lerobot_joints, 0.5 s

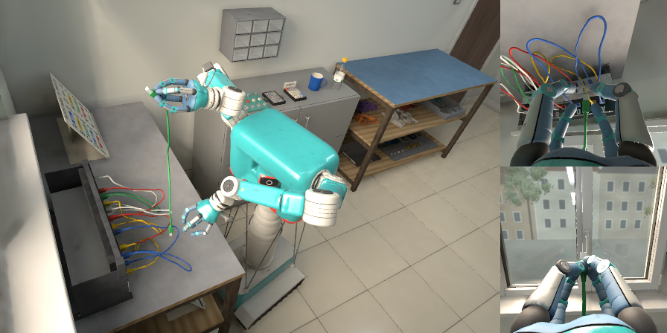R joints 150 25 -96 57 43 -75 -144, 578 -19 688, 93 -24 28, 2 -73 -68, 2, tips 0 0 121, 6 0 124, 0 15 123, -15 0 123. L joints 124 50 -102 115 72 -50 25, 518 52 190, 60 -27 -76, -8 92 -39, 36, tips 0 25 123, 25 0 123, 0 -25 123, -25 0 123. Torso joints 295. Base. Camera 992 663 1164, -58 -49 -66, -73 67 14
{"right_j1.pos": 149.9, "right_j2.pos": 25.3, "right_j3.pos": -96.3, "right_j4.pos": 57.2, "right_j5.pos": 42.7, "right_j6.pos": -75.0, "right_j7.pos": -144.4, "right_grip.pos": 2, "right_thumb_x.pos": 0.0, "right_thumb_y.pos": -0.4, "right_thumb_z.pos": 120.7, "right_index_x.pos": 6.3, "right_index_y.pos": 0.0, "right_index_z.pos": 124.2, "right_middle_x.pos": 0.0, "right_middle_y.pos": 15.0, "right_middle_z.pos": 122.7, "right_ring_x.pos": -15.2, "right_ring_y.pos": 0.0, "right_ring_z.pos": 122.8, "left_j1.pos": 124.2, "left_j2.pos": 50.4, "left_j3.pos": -102.0, "left_j4.pos": 114.8, "left_j5.pos": 72.4, "left_j6.pos": -50.1, "left_j7.pos": 25.0, "left_grip.pos": 28, "left_thumb_x.pos": 0.0, "left_thumb_y.pos": 24.8, "left_thumb_z.pos": 123.2, "left_index_x.pos": 24.6, "left_index_y.pos": 0.0, "left_index_z.pos": 123.3, "left_middle_x.pos": 0.0, "left_middle_y.pos": -24.6, "left_middle_z.pos": 123.1, "left_ring_x.pos": -24.8, "left_ring_y.pos": 0.0, "left_ring_z.pos": 123.2, "t1.pos": 294.8, "forward.pos": 0.0, "left.pos": 0.0, "turn_left.pos": 0.0}

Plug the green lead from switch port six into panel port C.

{"right_j1.pos": 149.9, "right_j2.pos": 25.3, "right_j3.pos": -96.3, "right_j4.pos": 57.2, "right_j5.pos": 42.7, "right_j6.pos": -75.0, "right_j7.pos": -144.4, "right_grip.pos": 0, "right_thumb_x.pos": 0.0, "right_thumb_y.pos": 15.7, "right_thumb_z.pos": 108.6, "right_index_x.pos": -25.0, "right_index_y.pos": 0.0, "right_index_z.pos": 99.1, "right_middle_x.pos": 1.0, "right_middle_y.pos": -13.0, "right_middle_z.pos": 103.7, "right_ring_x.pos": 12.8, "right_ring_y.pos": 1.0, "right_ring_z.pos": 103.8, "left_j1.pos": 124.7, "left_j2.pos": 47.1, "left_j3.pos": -102.0, "left_j4.pos": 110.0, "left_j5.pos": 75.9, "left_j6.pos": -52.1, "left_j7.pos": 23.2, "left_grip.pos": 28, "left_thumb_x.pos": 0.0, "left_thumb_y.pos": 24.8, "left_thumb_z.pos": 123.1, "left_index_x.pos": 24.7, "left_index_y.pos": 0.0, "left_index_z.pos": 123.3, "left_middle_x.pos": 0.0, "left_middle_y.pos": -24.6, "left_middle_z.pos": 123.1, "left_ring_x.pos": -24.9, "left_ring_y.pos": 0.0, "left_ring_z.pos": 123.2, "t1.pos": 294.8, "forward.pos": 0.0, "left.pos": 0.0, "turn_left.pos": 0.0}
